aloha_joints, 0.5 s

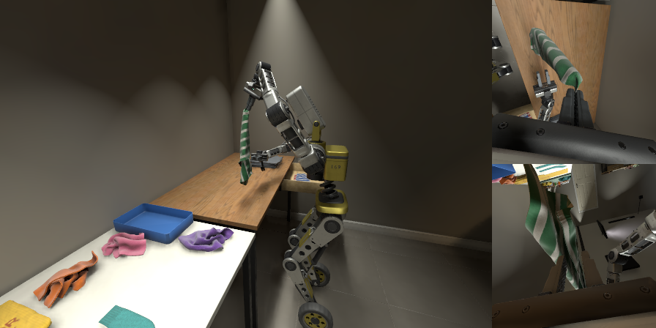R joints 69 48 -83 113 14 28 -118, 396 24 1087, 2 98 20, -100 2 0, 26. L joints 147 23 -85 64 -64 109 -56, 402 108 1394, 45 -17 -88, 83 -27 48, 3. Torso joints 383. Base. Camera 42 1211 1430, 32 -90 -29, -95 -32 -3
[2.562, 0.398, -1.479, 1.121, -1.110, 1.898, -0.981, 0.02, 1.208, 0.841, -1.443, 1.977, 0.241, 0.481, -2.052, 0.24, 0.383, 0.000, 0.000, 0.000]

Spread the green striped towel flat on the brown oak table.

[2.562, 0.398, -1.479, 1.121, -1.111, 1.898, -0.981, 0.00, 1.233, 0.812, -1.407, 2.022, 0.256, 0.403, -2.024, 0.24, 0.383, 0.000, 0.000, 0.000]
